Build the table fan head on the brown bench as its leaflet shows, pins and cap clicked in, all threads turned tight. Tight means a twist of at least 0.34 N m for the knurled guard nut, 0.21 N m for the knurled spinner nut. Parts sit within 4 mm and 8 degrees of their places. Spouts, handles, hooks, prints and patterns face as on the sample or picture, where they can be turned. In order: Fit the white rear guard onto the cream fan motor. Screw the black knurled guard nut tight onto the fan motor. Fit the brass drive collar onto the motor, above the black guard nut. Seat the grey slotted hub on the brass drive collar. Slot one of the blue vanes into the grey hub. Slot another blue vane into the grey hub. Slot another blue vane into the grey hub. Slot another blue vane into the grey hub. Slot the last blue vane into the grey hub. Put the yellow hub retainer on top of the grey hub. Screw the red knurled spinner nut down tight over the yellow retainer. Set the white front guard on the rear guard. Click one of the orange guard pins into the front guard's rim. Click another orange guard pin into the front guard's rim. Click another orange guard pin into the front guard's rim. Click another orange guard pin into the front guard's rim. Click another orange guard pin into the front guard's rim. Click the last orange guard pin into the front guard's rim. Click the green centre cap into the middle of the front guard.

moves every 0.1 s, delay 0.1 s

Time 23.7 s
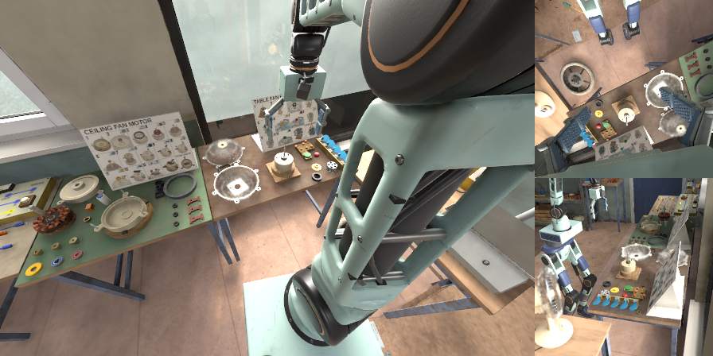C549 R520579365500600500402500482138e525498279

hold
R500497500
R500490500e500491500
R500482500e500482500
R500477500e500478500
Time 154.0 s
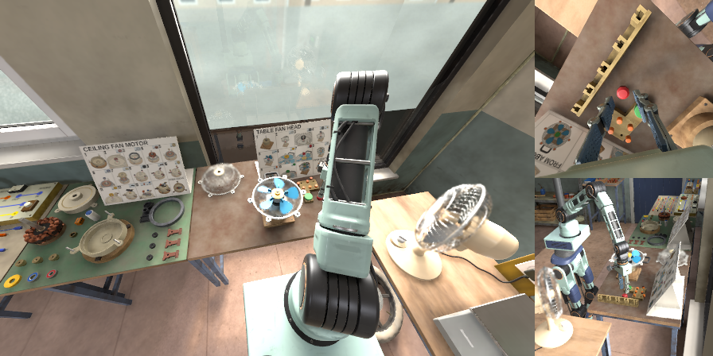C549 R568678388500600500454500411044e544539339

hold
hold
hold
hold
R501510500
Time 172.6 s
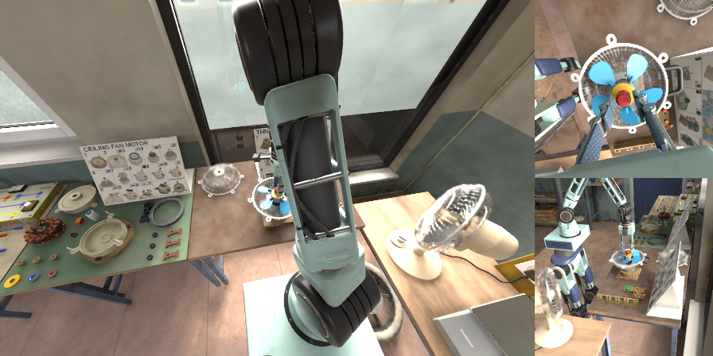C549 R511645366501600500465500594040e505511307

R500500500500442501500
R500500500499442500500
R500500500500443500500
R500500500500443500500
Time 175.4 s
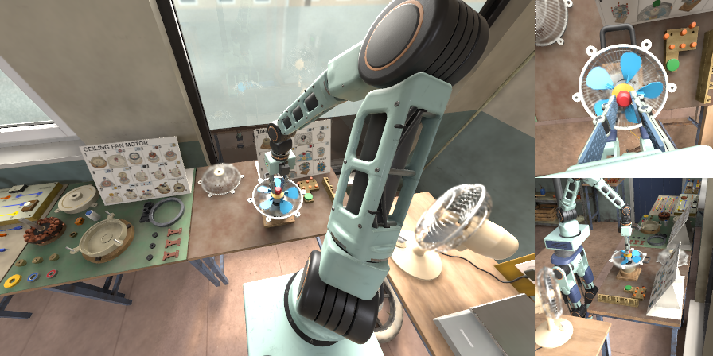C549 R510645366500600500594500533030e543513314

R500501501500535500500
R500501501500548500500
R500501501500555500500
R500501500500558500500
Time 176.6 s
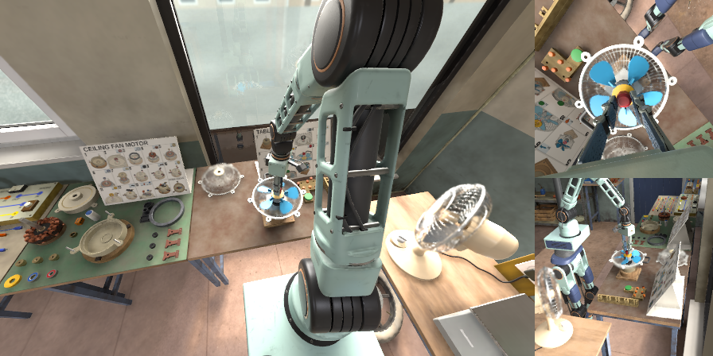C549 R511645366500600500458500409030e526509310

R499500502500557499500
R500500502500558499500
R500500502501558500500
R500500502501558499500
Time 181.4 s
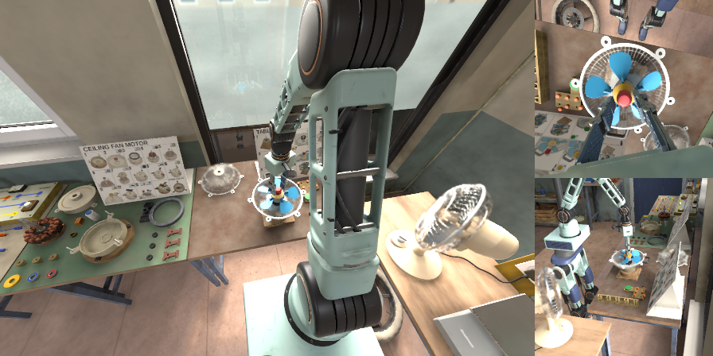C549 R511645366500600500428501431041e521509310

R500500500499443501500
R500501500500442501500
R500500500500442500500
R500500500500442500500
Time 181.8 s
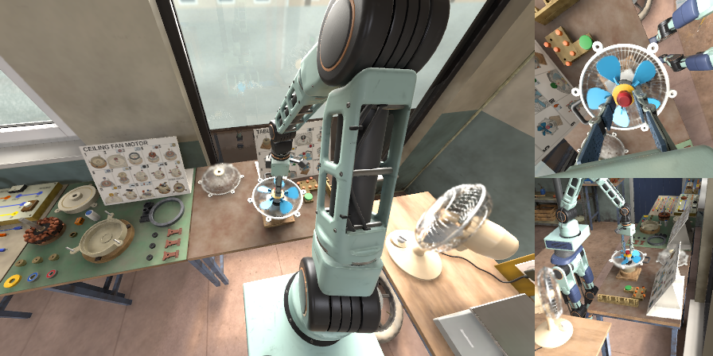C549 R510645366500600500506500400041e528510311

R500500501500442501500
R500500500500442501500
R500500500500442500500
R500501500500442500500
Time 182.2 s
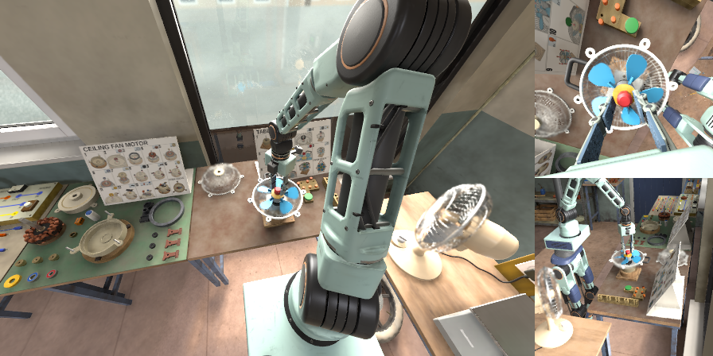C549 R510645366500600500581500441041e535511312

R500500500500442500500e514504504
R500500500500449500500
R499500500500459500500
R500500500500473500460
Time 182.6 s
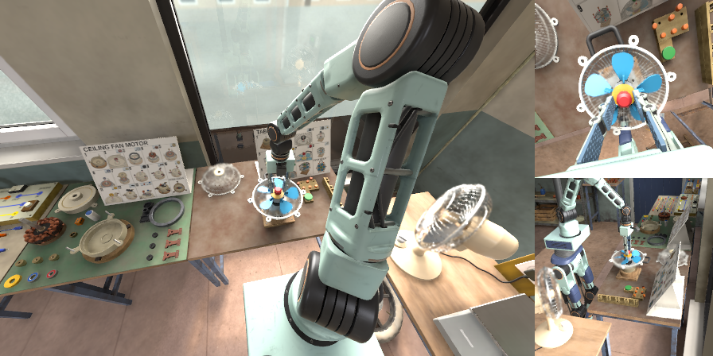C549 R510645366500600500598500518041e541512314

hold
hold
R501500500500500500500
hold
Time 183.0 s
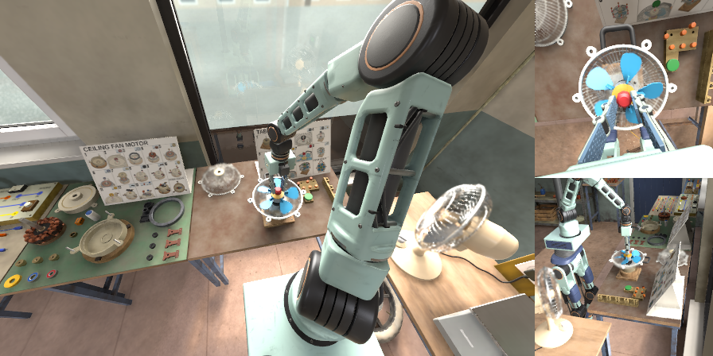C549 R510645366500600500594500534031e543513314

hold
R500500500500508500500
R500501500500520500500
R500501500500534500500
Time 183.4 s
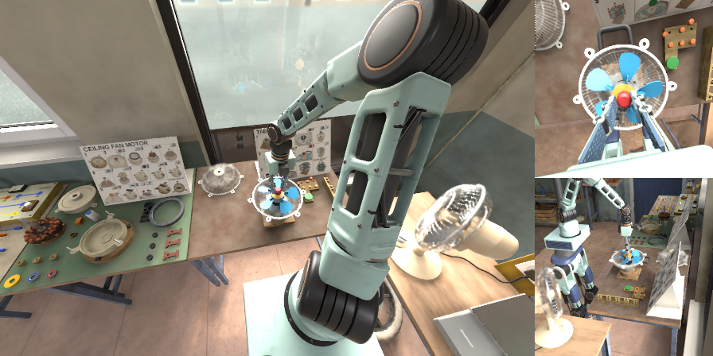C549 R510645366500600500596500527030e543513314

R500501500500547500500
R500501500500555500500
R500501500500557500500
R500501500500557500500
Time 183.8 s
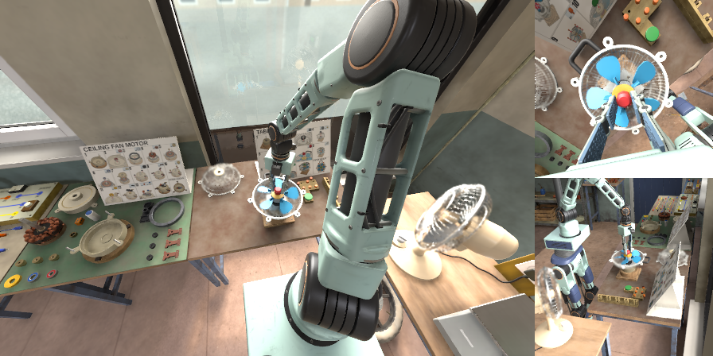C549 R511645366500600500590500456030e537511313

R499501500500557500500
R499501500500558500500
R499501500500557500500
R499501501500557499500
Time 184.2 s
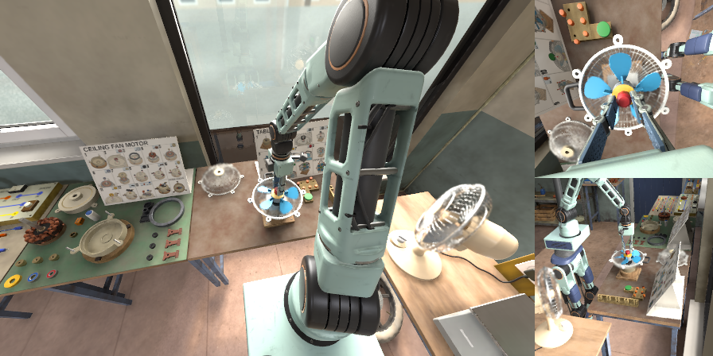C549 R511645366500600500524500403030e531510312

R498501501500556499500
R498501501500557500500
R499501502501560500500
R500501501501561500500
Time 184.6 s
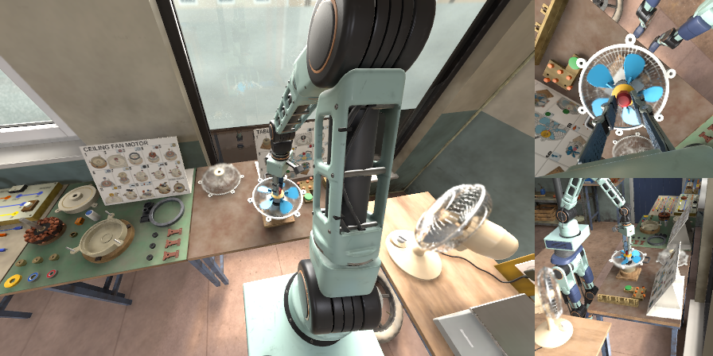C549 R511645366500600500445500417031e524510311

R500501501501561500500
R500501501500560500500
R500501500500561500500
R500501500500561499500
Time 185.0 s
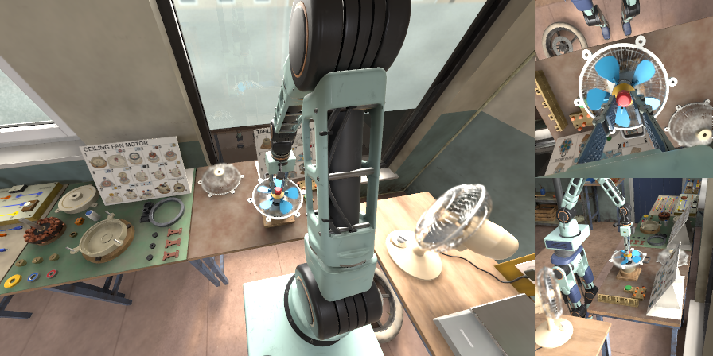C549 R510645366500600500401500488031e519509309

R500501501501560499500
R500500500500561500500
R500500499500561500500
R500500500500560500500
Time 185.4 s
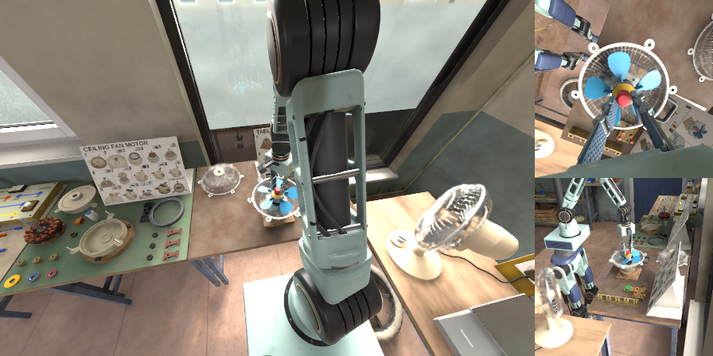C549 R511646366500600500427500569031e512510308

R499500500500559500500
R500500501501555500500
R499500501501545500500
R499500501501530500500
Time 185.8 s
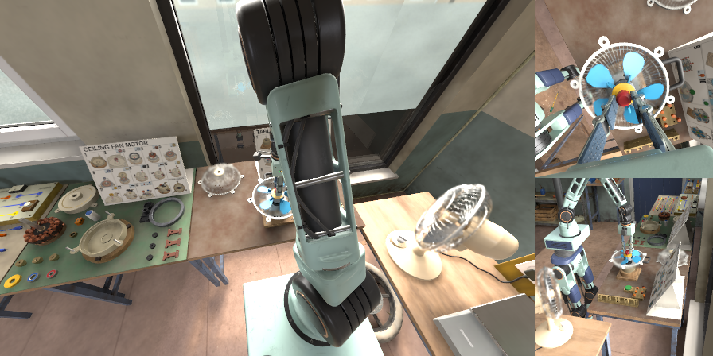C549 R511646366500600500498500600031e506511307

R499500501500514500500
hold
hold
R500500501500501500514
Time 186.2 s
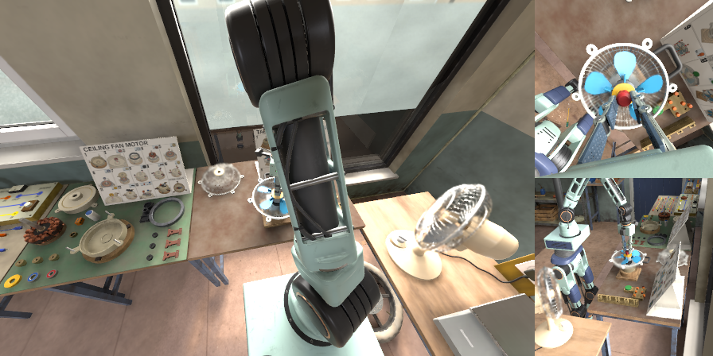C549 R511646366500600500516500599029e503512307

hold
hold
hold
R500495500
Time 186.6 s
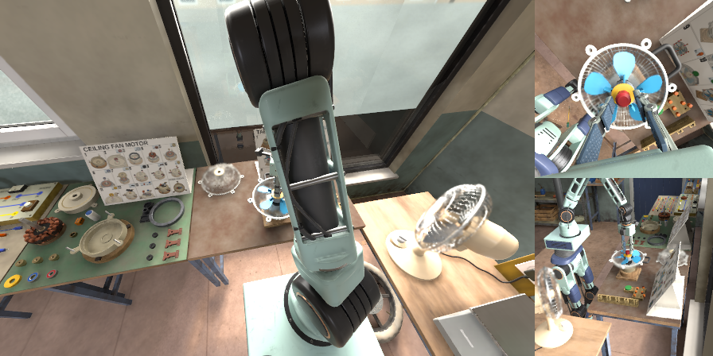C549 R511646366500600500517500599044e503512307

R499484501500499500500
R492474505500494500524
R482469511500488499500
R472477519500480498500
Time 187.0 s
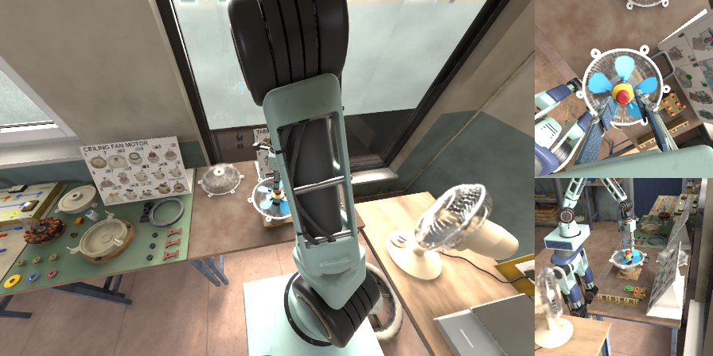C549 R508638368500600500511500599051e504509304

R461493527500473498500
R456509531500469498500
R453518533500466498500
R453522532501466498500
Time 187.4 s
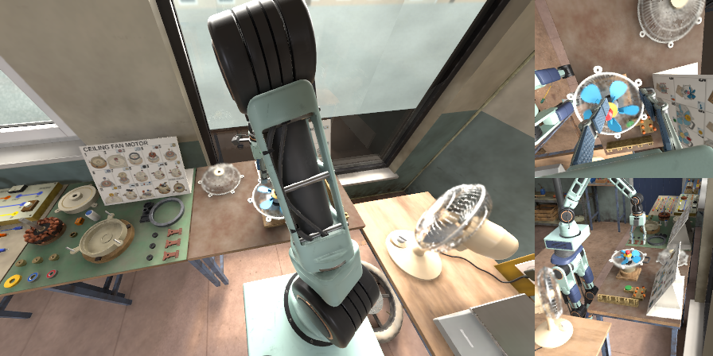C549 R491636380504600501469500595068e499513307

R452524532501466499500
R452525533502466499500
R453524533502466499500
R452524532502466500500
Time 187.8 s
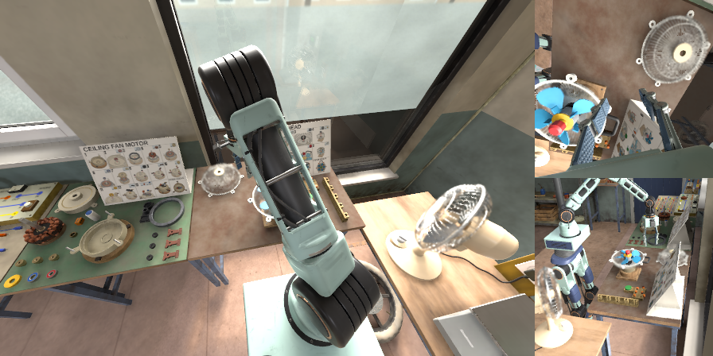C549 R470646394505600504426501568068e490527319

R453524533503466500500
R453525533503466500500
R452525533503466501500
R456524530502469501500
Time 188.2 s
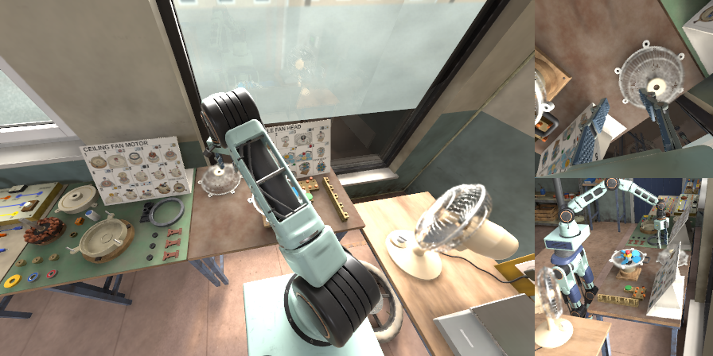C549 R449656408503600509403501523068e483545331

R462521526502473501500
R472518519502480501500
R483513513502487501500
R491509508502493501500
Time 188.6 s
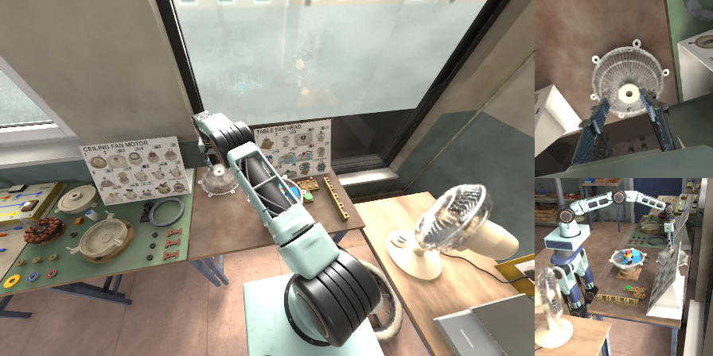C549 R435664417499599511401501487068e480567338

R495506505501496501500
R497504502
hold
hold
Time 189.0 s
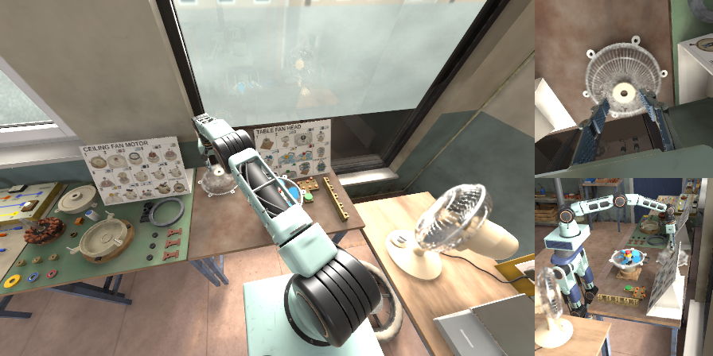C549 R433667419498599512402500482068e479573340

hold
hold
hold
R500508500
R499515500
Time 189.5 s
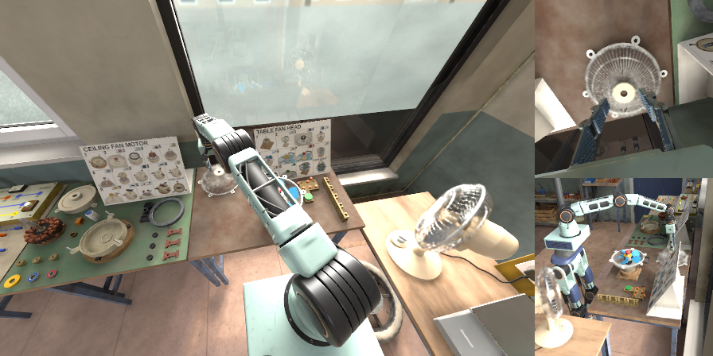C549 R433667419498599512402500482068e479573340

R499517500
R499514500
R500509500
R500506500
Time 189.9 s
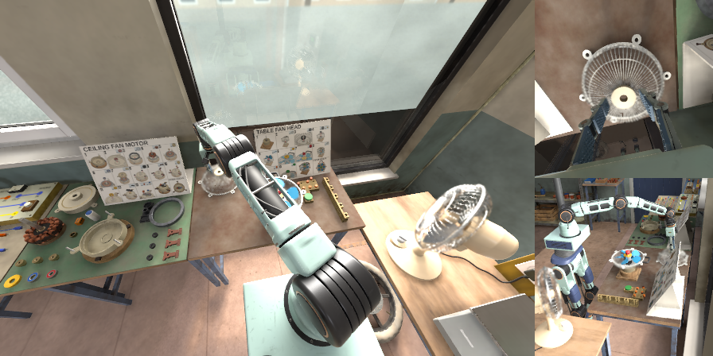C549 R432673419498599512402500482068e479578340

R500503500
hold
R500500500500500500460
R500500500500500500460
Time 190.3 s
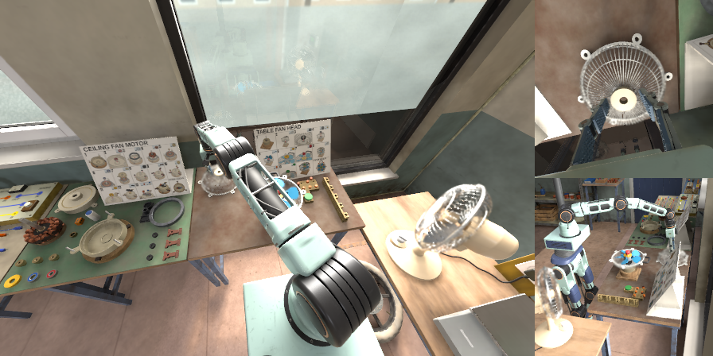C549 R432675419498599512402500482068e479579340

R500500500500500500460
R500500500500500500460
R500500500500500500490
R500500500500500500490
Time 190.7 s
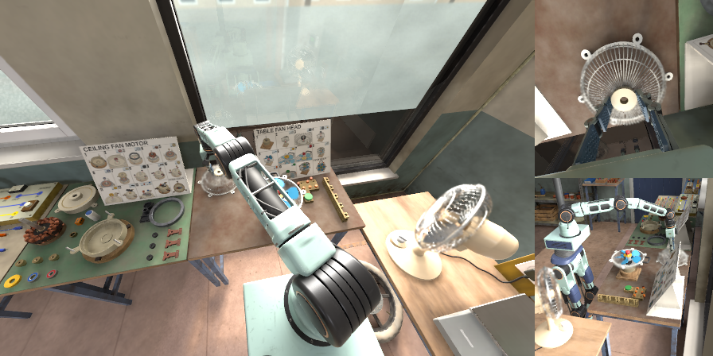C549 R432675419498599512402500482053e479579340

R500500500500500500490
hold
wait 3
R500489500
R500477500
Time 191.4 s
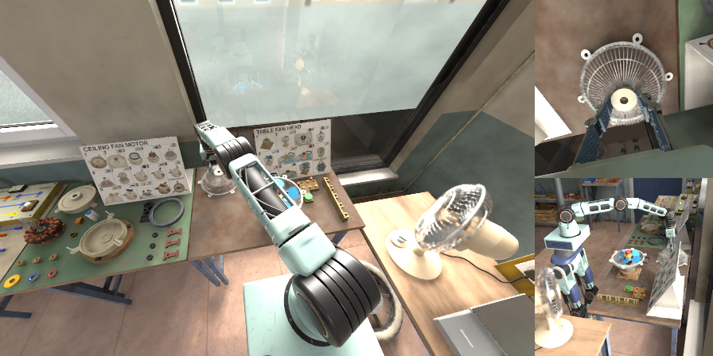C549 R432675419498599512402500482052e479579340

R500461500
R501450499
R504442494
R508443487
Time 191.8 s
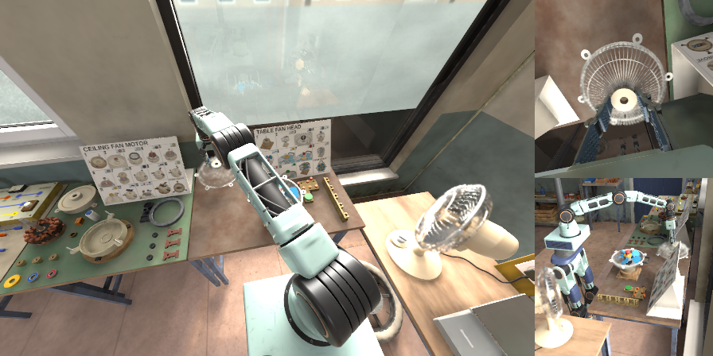C549 R433656419498599512402500482052e480568339

R515448478
R521456468
R526466459
R530476453
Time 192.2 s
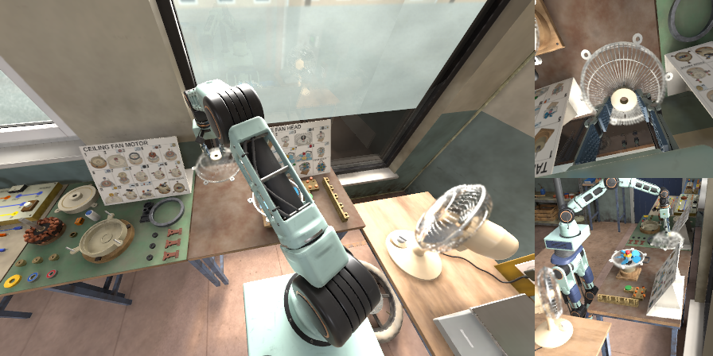C549 R440635407497599513402500482052e484542330

R533485452
R535488452
R539489454
R543489457
